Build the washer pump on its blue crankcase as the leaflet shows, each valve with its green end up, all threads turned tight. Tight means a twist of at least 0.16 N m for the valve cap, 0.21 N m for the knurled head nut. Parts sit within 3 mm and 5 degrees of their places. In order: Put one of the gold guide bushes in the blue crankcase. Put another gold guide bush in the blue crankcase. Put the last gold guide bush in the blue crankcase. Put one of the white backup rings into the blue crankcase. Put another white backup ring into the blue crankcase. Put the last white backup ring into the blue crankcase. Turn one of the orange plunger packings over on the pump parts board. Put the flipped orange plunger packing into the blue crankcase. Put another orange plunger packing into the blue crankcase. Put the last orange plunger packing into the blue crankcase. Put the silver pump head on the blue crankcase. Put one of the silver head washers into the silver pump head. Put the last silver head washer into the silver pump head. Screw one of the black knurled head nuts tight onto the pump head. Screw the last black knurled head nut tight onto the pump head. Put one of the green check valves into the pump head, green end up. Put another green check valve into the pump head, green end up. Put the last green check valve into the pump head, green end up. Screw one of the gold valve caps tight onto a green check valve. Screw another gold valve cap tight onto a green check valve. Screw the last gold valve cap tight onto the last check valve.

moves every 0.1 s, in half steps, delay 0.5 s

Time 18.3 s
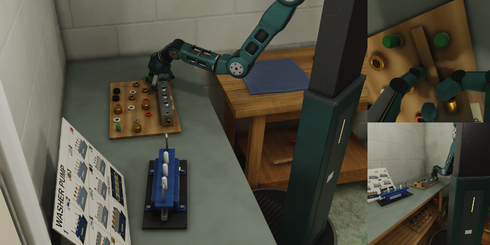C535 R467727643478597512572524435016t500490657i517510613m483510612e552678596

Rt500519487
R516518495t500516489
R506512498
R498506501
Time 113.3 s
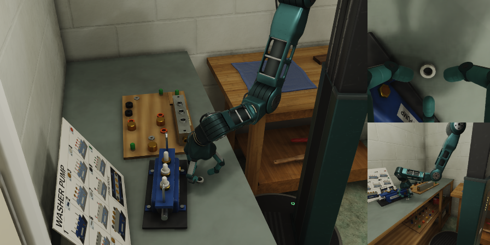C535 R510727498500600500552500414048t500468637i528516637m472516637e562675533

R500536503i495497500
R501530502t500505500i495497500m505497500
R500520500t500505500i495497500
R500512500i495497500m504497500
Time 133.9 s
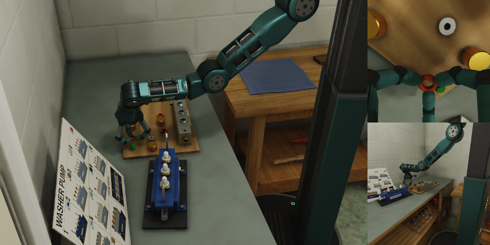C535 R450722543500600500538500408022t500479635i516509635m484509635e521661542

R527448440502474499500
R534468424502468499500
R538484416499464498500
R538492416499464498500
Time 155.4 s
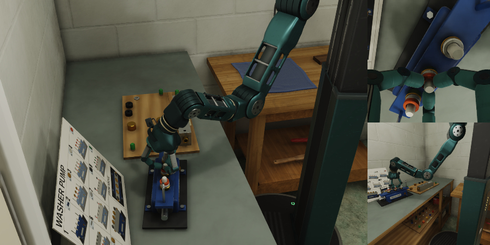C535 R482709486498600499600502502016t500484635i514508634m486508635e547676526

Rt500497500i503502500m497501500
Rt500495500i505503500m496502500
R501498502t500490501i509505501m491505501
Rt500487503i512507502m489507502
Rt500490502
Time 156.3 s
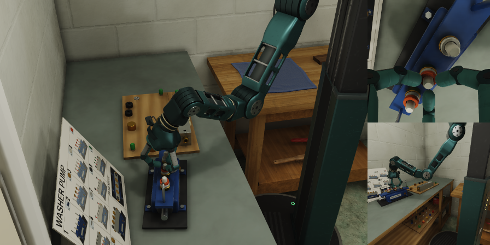C535 R483707486500600500600500502031t500475635i520512635m480512635e547675526

R500450500e499456498
R500454500e499458498
R500458500e500460500
R500460500e500460500
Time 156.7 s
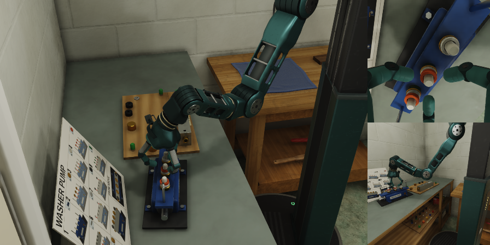C535 R483703486500600500600500502047t500468637i528516636m473516637e547671526

R500462500e500460500
R500466500e501462502
R500480500e502468503
hold
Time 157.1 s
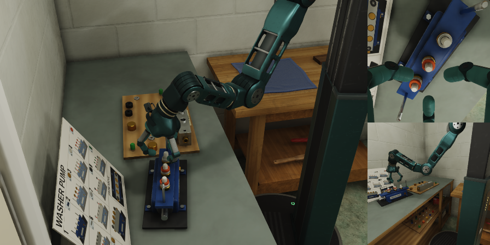C535 R483693486500600500600500502048t500468637i528516636m472516637e546661525

hold
hold
hold
hold
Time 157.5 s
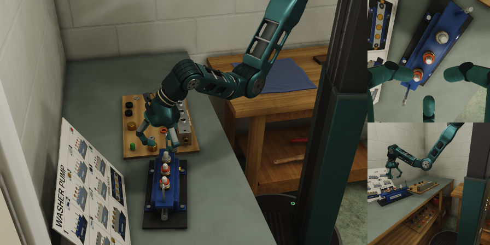C535 R483685486500600500600500502048t500468637i528516636m472516637e547653526

R500500510500506500500
R499504518500514500500
R498510532500524500500
R496514544500532500500
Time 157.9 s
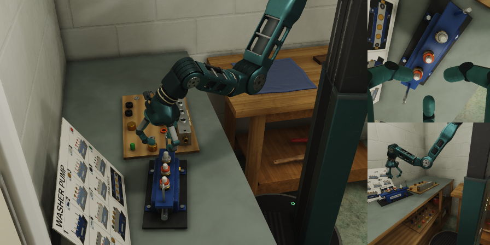C535 R483685486500600500600500502048t500468637i528516636m472516637e547653526

R497516551500536500500
R497514551500538500500
R498514552500538500500
R497516551500538500500
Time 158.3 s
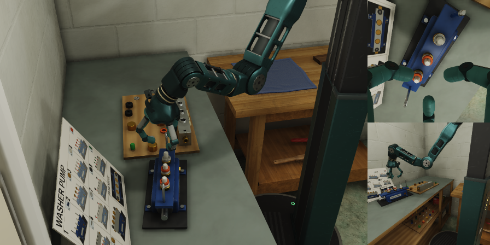C535 R482686490500600500600500492048t500468637i528516636m472516637e547654527

R497516551502538499500
R497516551502538499500
R495516552500538500500
R498516552500538500500
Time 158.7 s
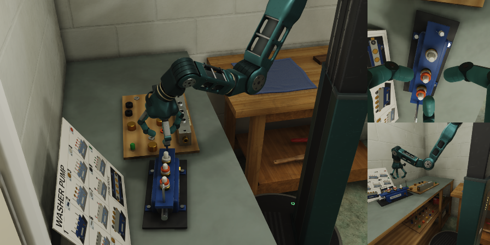C535 R482689501500600499594500465048t500468637i528516636m472516637e548656531

R498516552502538499500
R497516551502538499500
R495514552500538500500
R497516551500538500500
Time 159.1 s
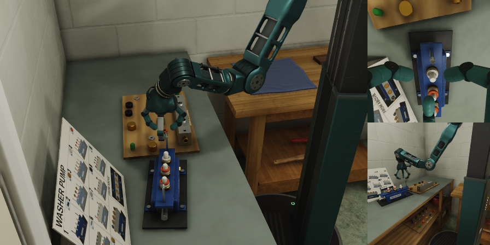C535 R481693512500600499580500439048t500468637i528516636m472516637e548657535

R497516551500538500500
R497516551502538499500
R497516551502538499500
R495514552501538502500
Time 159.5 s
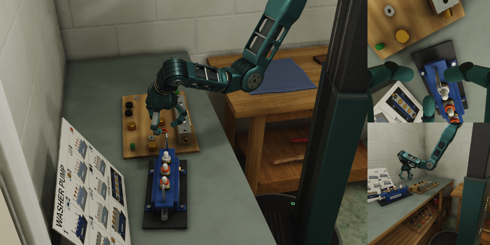C535 R480696524500600499559499419048t500468637i528516636m472516637e547657538

R495514552501538502500
R497516551500538500500
R497520551500538500500
R497522551501538502500
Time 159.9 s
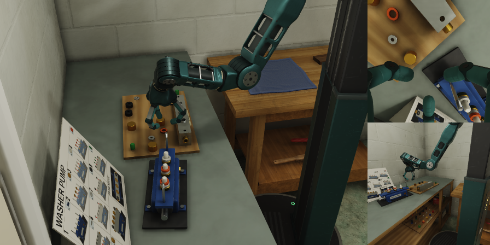C535 R480700535500600499533499406048t500468637i528516636m472516637e545657542

R498524552500538503500
R497528551500538503500
R497536551500536500500
R497544548500534497500
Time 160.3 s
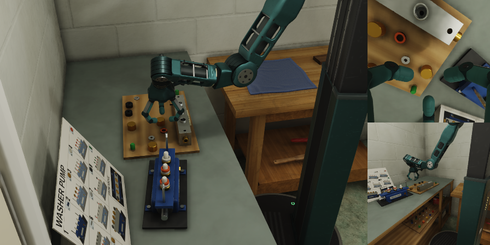C535 R479704546499600500504500400048t500468637i528516636m472516637e543657546

R497554538500528497500
R497558525500518497500
R499548511500510500500
R500530503
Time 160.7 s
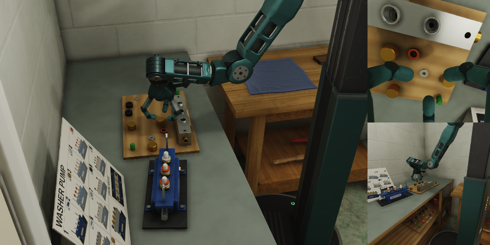C535 R478710557498600500476499403048t500468637i528516636m472516637e540656551

R502514499500500500500
R502504499
hold
hold
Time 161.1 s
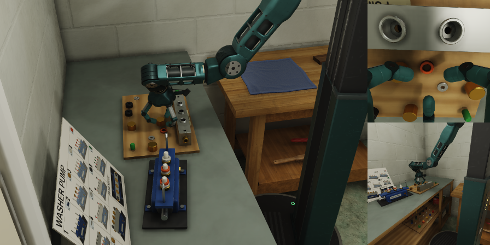C535 R478722563500600500461500408048t500468637i528516636m472516637e536653553

R498516501t500505499i496498500m505497500
R498534501
R498536501i496498500
R498530501t500505500i496498500m505497500
R500520500i496498500m505497500
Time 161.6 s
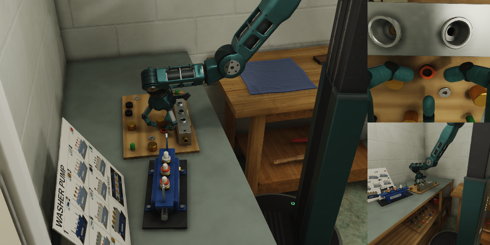C535 R478724563500600500461500408048t500468637i528516636m472516637e536653553

R500512500t500504500i496498500
Rt500503500i496498500m505497500
R503506500t500503500i496498500
Rt500503500i496498500m504498500
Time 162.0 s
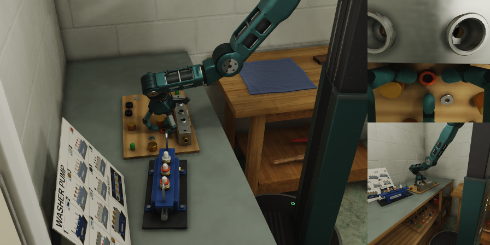C535 R478730563500600500461500408038t500473636i524514636m477513637e533651553

Rt500503500i496498500m504498500
Rt500499500i500500501m501500500
Rt500500499i498499498m502499498
Rt500502498i496498497m504498497
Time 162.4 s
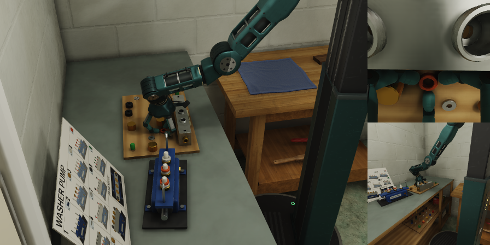C535 R477732564500600500461500408027t500478636i520511636m483510636e532650553

Rt500502499i496498498
Rt500503499i495497498m504497498
R503500500m505497498
R503496500t500504499
R502490499
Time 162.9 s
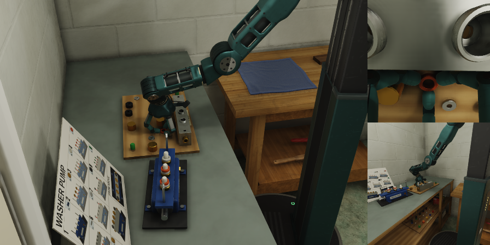C535 R477732564500600500461500408023t500479635i518510635m485509635e532650553

R502484499i495497497
R500480500
R500474500
R500466500
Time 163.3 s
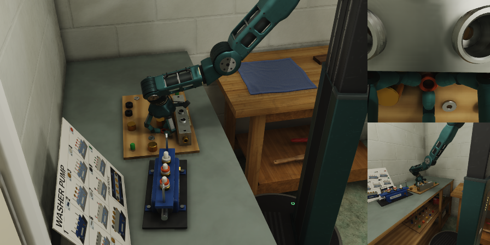C535 R478732564500600500461500408022t500479635i517510636m485508635e532651553

R502458499
R500444490499496506500
R501430476500490513500
R504432456502482519500
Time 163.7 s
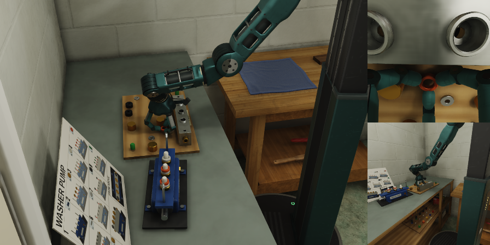C535 R478727563500600500461500408022t500480636i517510636m485509636e534652553

R504440441502476522500
R503448426501470520500
R504456418501466514500
R506462414501466507500
